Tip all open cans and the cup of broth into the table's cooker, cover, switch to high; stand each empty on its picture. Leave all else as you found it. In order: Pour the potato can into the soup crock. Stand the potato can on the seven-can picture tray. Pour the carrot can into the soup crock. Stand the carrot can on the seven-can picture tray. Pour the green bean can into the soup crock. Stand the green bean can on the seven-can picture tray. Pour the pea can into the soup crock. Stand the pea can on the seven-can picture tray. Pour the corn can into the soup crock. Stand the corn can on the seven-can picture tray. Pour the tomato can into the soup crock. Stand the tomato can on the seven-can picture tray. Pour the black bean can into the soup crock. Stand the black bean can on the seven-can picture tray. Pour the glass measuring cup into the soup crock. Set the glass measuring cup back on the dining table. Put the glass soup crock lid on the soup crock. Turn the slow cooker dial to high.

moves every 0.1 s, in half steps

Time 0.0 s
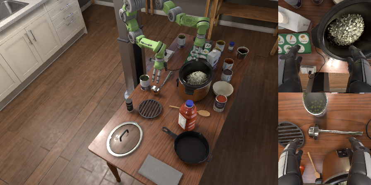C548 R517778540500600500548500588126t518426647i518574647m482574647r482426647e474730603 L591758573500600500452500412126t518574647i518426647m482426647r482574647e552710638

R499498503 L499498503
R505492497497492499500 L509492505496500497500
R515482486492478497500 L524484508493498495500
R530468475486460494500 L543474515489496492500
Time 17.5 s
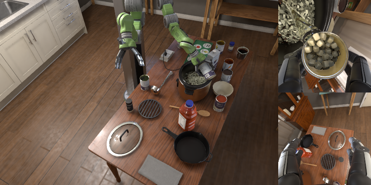C548 R471696479504570429404524517126t518426647i518574647m482574647r482426647e474712573 L600758525561572467578439513057t519537646i518464647m482460647r482541647e542713620

L515506508464478480500
L512508512464482480500
L509504514463484478500
L506498517462486476500
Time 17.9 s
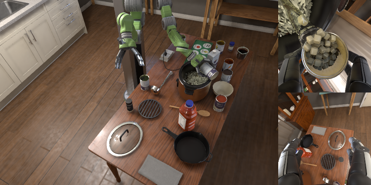C548 R471696479504570429404524517126t518426647i518574647m482574647r482426647e474712573 L603760526575553460566436539056t519537646i518464647m482460647r482541647e539721626

L500490518463490473500
L496484520463492473500
L493476521462492472500
L489470523462492472500
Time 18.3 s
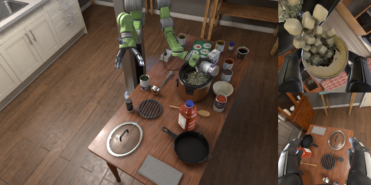C548 R471696480504570429404524517126t518426647i518574647m482574647r482426647e474712573 L603755529585526454551438559056t519537646i518464647m482460647r482541647e535728633

L485472525459496471500e485512520
Re499504494 L486474522461498470500e491506513
L487484519465498473500
L488490517472500478500
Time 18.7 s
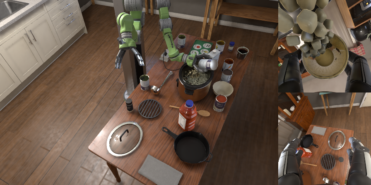C548 R471696480504570428404524517126t518426647i518574647m482574647r482426647e474712572 L600750533588498452539447575056t519537646i518464647m482460647r482541647e533730636

L492494511482500486500
hold
hold
hold
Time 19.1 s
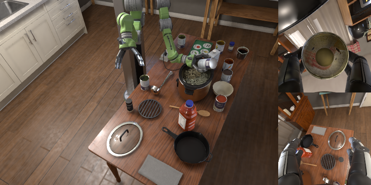C548 R471696479504570429404524517126t518426647i518574647m482574647r482426647e474712572 L599750534588492453537449578056t519537646i518464647m482460647r482541647e533730636

hold
hold
hold
L498498505
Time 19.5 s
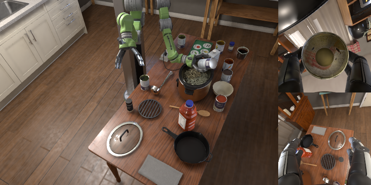C548 R471696480504570429404524517126t518426647i518574647m482574647r482426647e474712572 L599750534588492453537449578056t519537646i518464647m482460647r482541647e533730636

hold
hold
L499498503
hold
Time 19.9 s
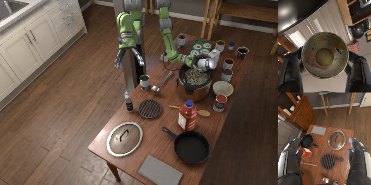C548 R471696480504570429404524517126t518426647i518574647m482574647r482426647e474712572 L599750534588492453537449578056t519537646i518464647m482460647r482541647e533730636

hold
hold
L505502497514500511500
L511506490528500522500
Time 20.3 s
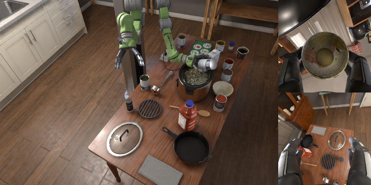C548 R471696479504570429404524517126t518426647i518574647m482574647r482426647e474712572 L600751534588496453538447576056t519537646i518464647m482460647r482541647e533730636

L515516481542502533500
L516530474552504539500
L512532470559510545500
L505526473562516546500
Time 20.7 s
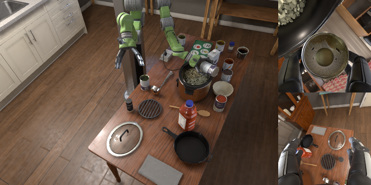C548 R471696480504570429404524517126t518426647i518574647m482574647r482426647e474712572 L603758528581539456558436550056t519537646i518464647m482460647r482541647e536726631

L492508479566522544500
L481490485566530539500
L467480491564538536500
L461478501560544529500e525436455
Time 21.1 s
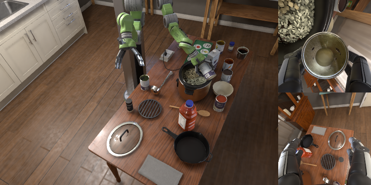C548 R471696479504570429404524517126t518426647i518574647m482574647r482426647e474712572 L598758525558575468580440505056t519537646i518464647m482460647r482541647e541713621

L457470521554544521500e515462475
L462462545546542513500e505488497
L476462580539534508500e502518523
L492468608536528505500
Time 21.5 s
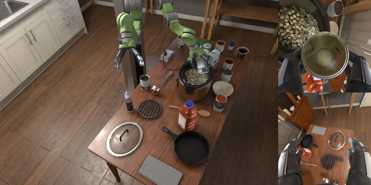C548 R471696479504570429404524517126t518426647i518574647m482574647r482426647e474712572 L591751536544587479580451465056t519537646i518464647m482460647r482541647e543711621

L503480623538526504500
L510488622541528502500
L513498616544528499500
L514506613547528495500
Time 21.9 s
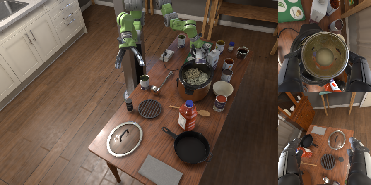C548 R471696480504570429404524517126t518426647i518574647m482574647r482426647e474712572 L593749560541591494570465438056t519537646i518464647m482460647r482541647e543717631

L514510613548530493500
L514514613544532490500
L517518614543532488500
L518524616542530486500
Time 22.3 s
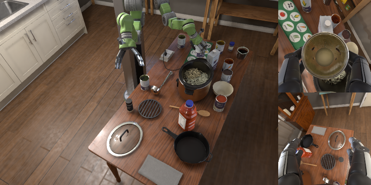C548 R471696479504570429404524517126t518426647i518574647m482574647r482426647e474712572 L597752582547588510551482416056t519537646i518464647m482460647r482541647e541721642

L521532617539530484500
L522538616536530483500
L526552614530530483500
L531566605523528487500
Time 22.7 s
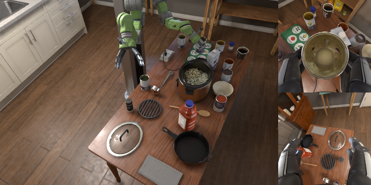C548 R471696480504570429404524517126t518426647i518574647m482574647r482426647e474712572 L602761604559579516529498404056t519537646i518464647m482460647r482541647e535730660

L529588575512522492500
L526606541505516496500
L514620515
L504620505
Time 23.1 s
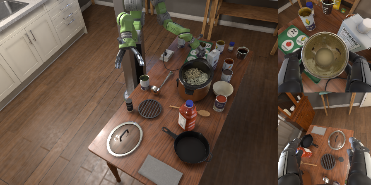C548 R471696480504570429404524517126t518426647i518574647m482574647r482426647e474712572 L607783612563577514520501402056t519537646i518464647m482460647r482541647e532737671

L498604501
L496586502
L497564504
L499546503
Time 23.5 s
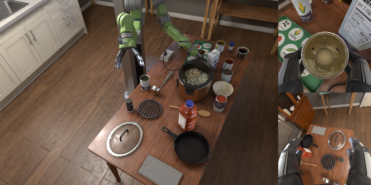C548 R471696479504570429404524517126t518426647i518574647m482574647r482426647e474712572 L607800612563577514520501402056t519537646i518464647m482460647r482541647e532739671

L499532503
L499524503
L498520501
L498516501
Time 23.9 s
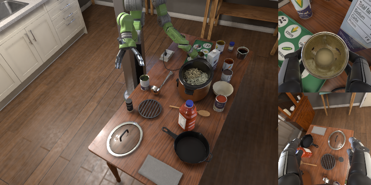C548 R471696479504570429404524517126t518426647i518574647m482574647r482426647e474712572 L607805612563577514520501402056t519537646i518464647m482460647r482541647e532740670

L498508501
hold
hold
hold
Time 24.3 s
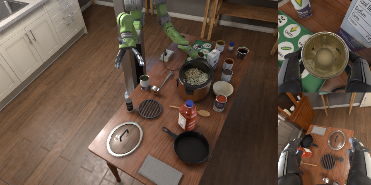C548 R471696480504570429404524517126t518426647i518574647m482574647r482426647e474712572 L607806612563577513520501402056t519537646i518464647m482460647r482541647e533740670

Lt500491499i500514498m500514499r500486499
Lt499500500i500501500m500500501r500499500
Lt500501500i500499500m500499500r500501500
Lt500502500i500499500m500499500r500502500
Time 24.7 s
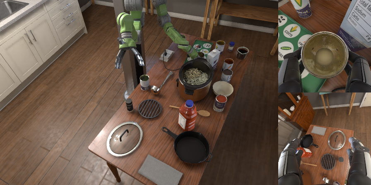C548 R471696479504570429404524517126t518426647i518574647m482574647r482426647e474712572 L607806611563577513520500402061t519539646i518462647m482458647r482542647e533740670

Lt500502500i500499500m500499499r500502500
Lt500502500i500498500m500498500r500502500
Lt500509500i500489500m500493500r500508500
Lt500513500i500485500m500488500r500512500
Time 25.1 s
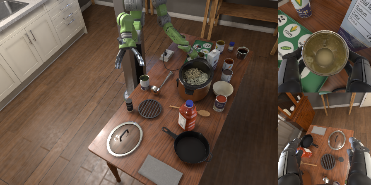C548 R471696479504570429404524517126t518426647i518574647m482574647r482426647e474712572 L607806611563577513520501402068t519543646i518458647m482455647r482545647e532740670

Lm500491500r500509500
Li500494499r500504499
hold
hold
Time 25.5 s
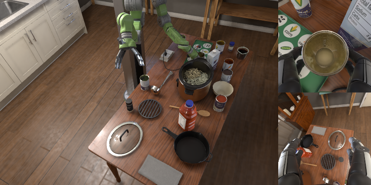C548 R471696479504570429404524517126t518426647i518574647m482574647r482426647e474712572 L607806611563577513520501402090t519553646i518447647m482446647r482554646e532740670

L499494503
L495482503
L489460501
L481436498
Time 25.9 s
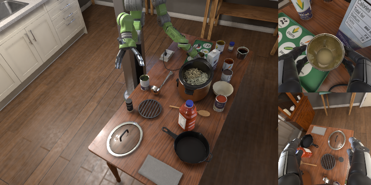C548 R471696479504570429404524517126t518426647i518574647m482574647r482426647e474712572 L605801611563577513520500402090t519553646i518447646m482446647r482554646e532740671

L483414502500496500500
L492392511499490503500
L515388526500480504500
L546398545500472504500
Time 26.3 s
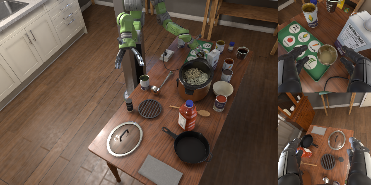C548 R471696480504570429404524517126t518426647i518574647m482574647r482426647e474712572 L606780614560578518528500404091t519553646i518447646m482446647r482554646e531737672

L570414557498466505500
L584426564497462508500
L588434567497458508500
L589440570496458506500
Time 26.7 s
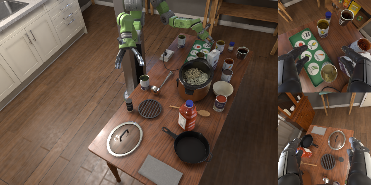C548 R471696479504570429404524517126t518426647i518574647m482574647r482426647e474712572 L620767625551581528549500413091t519553646i518447646m482446647r482554646e540732666

L591442569496456506500
L591446569496456506500
L591446569495456504500
L592448571495456503500
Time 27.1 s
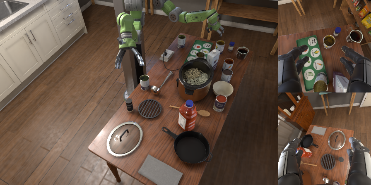C548 R471696479504570429404524517126t518426647i518574647m482574647r482426647e474712572 L641755641535585540576500435091t519553646i518447646m482446647r482554646e556723660

L592448571495460503500
L590446572495462503500
L589444570496464502500
L587444569497470499500
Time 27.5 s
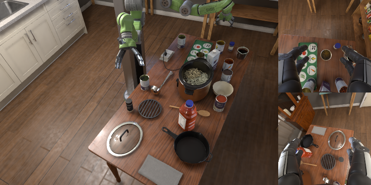C548 R471696480504570428404524517126t518426647i518574647m482574647r482426647e474712572 L660744655521586546591500458091t519553646i518447646m482446647r482554646e576710658

L573450560497476499500
L557458548499484498500
L535468532499492498500
L516484515
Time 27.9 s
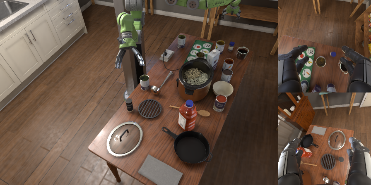C548 R471696480504570428404524517126t518426647i518574647m482574647r482426647e474712572 L671737663516587547595500468091t519553646i518447646m482446647r482554646e589699660

L502494504499500498500
hold
hold
hold
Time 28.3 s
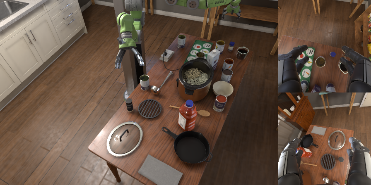C548 R471696480504570429404524517126t518426647i518574647m482574647r482426647e474712572 L671736663517587547595499468091t519553646i518447646m482446647r482554646e589698660

L498500501
L497500499
hold
hold
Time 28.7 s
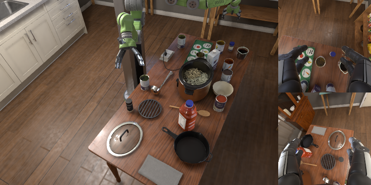C548 R471696480504570429404524517126t518426647i518574647m482574647r482426647e474712572 L670737663517587547595499468091t519553646i518447646m482446647r482554646e589698660

hold
B501498500
B503492500
L498500501 B506483500
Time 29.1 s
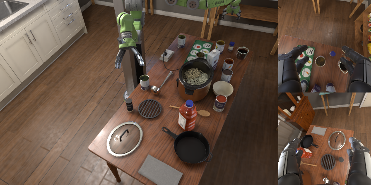C548 R471695479504569428404524517126t518426647i518574647m482574647r482426647e474712571 L670737662517587546595499468091t519553646i518447646m482446647r482554646e589698659

B509474500
B512465500
B515457500
B517450500
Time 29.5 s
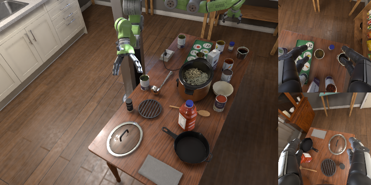C548 R468696462504570428404524517126t518426647i518574647m482574647r482426647e472712557 L668737645517587547595499468091t519553646i518447646m482446647r482554646e587698645

B519445500
B520441501
B521438501
B522436501
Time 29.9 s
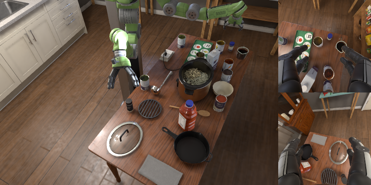C548 R464695437504570428404524517126t518426647i518574647m482574647r482426647e467712532 L663737620516587547595499468091t519553646i518447646m482446647r482554646e582698620

B522436500
B522437500
B521439500
B520443500
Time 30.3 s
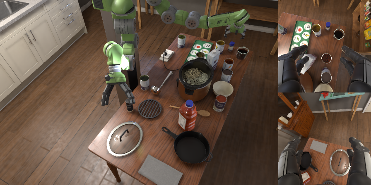C548 R459696409504570429404524517126t518426647i518574647m482574647r482426647e463712505 L659737593517587547595499468091t519553646i518447646m482446647r482554646e578698593

B518448500
B516454500
B513462501
B510470500
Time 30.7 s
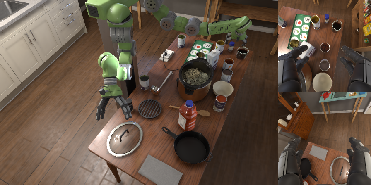C548 R457696392505570429404524517126t518426647i518574647m482574647r482426647e460712485 L656737576517587547595499468091t519553646i518447646m482446647r482554646e575699574

B508479500
B505488500
hold
hold
